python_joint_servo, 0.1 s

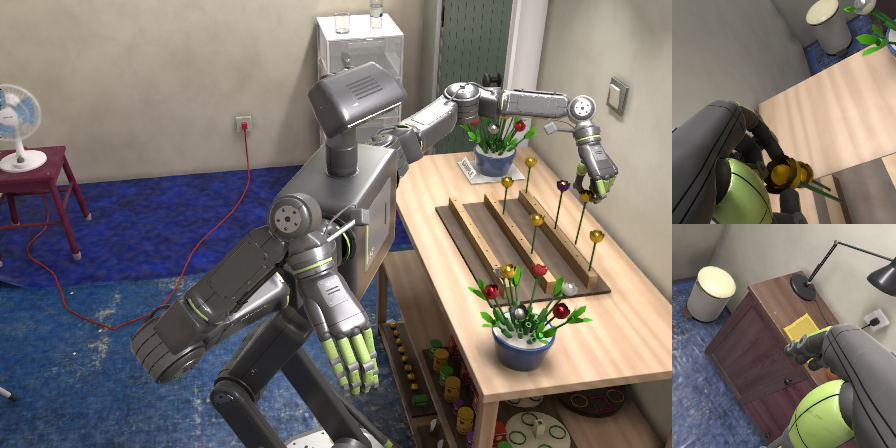R joints 91 112 -32 128 -82 113 -132, 200 -459 434, -1 -1 -100, 82 -57 0, 96, tips 15 -12 123, 21 106 124, 4 106 125, -13 107 122, -28 104 102. L joints 113 71 -114 69 129 -70 -57, 499 459 256, -3 -2 -100, -66 75 0, 16, tips 17 -24 106, 17 -65 108, 6 -44 69, -10 -41 61, -22 -40 56. Torso joints 447. Base. Camera 472 -1177 1149, -31 79 -53, 93 36 -2
right.servo_j([1.596, 1.958, -0.561, 2.240, -1.430, 1.973, -2.311])
right.gripper.move(0.096)
right.move_thumb(0.015, -0.012, 0.123)
right.move_index(0.021, 0.106, 0.124)
right.move_middle(0.004, 0.106, 0.125)
right.move_ring(-0.013, 0.107, 0.122)
right.move_little(-0.028, 0.104, 0.102)
left.servo_j([1.969, 1.235, -1.989, 1.197, 2.254, -1.224, -0.993])
left.gripper.move(0.016)
left.move_thumb(0.017, -0.024, 0.106)
left.move_index(0.017, -0.065, 0.108)
left.move_middle(0.006, -0.044, 0.069)
left.move_ring(-0.010, -0.041, 0.061)
left.move_little(-0.022, -0.040, 0.056)
torso.move(0.447)
base.move(0.000, 0.000, 0.000)

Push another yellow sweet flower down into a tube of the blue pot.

left.servo_j([1.984, 1.201, -1.935, 1.252, 2.283, -1.306, -0.984])
left.gripper.move(0.015)
left.move_index(0.017, -0.064, 0.108)
left.move_middle(0.006, -0.044, 0.071)
left.move_ring(-0.010, -0.041, 0.063)
left.move_little(-0.021, -0.040, 0.057)
